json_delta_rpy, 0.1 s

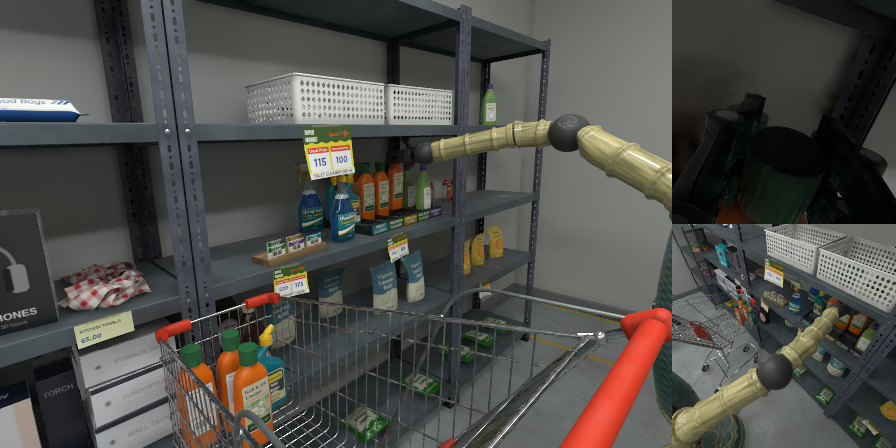R 1189 -390 642, 94 -33 -8, -33 -94 0, 38. Base. Camera 104 961 709, 72 -66 -21, -68 -73 -4

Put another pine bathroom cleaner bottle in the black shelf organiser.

{"arm": {"position": {"x": 1.3, "y": -0.4, "z": -2.0}, "grip": 0.26}}
